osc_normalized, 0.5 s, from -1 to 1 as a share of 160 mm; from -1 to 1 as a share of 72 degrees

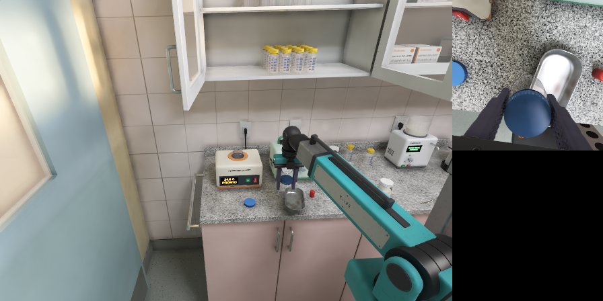R 223 -565 101, 0 0 -100, -100 3 0, 60. Camera 524 361 804, -2 -88 -47, -100 4 -2

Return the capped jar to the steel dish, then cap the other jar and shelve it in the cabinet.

[-0.259, -0.010, -0.011, -0.001, 0.002, -0.032, 0.19]
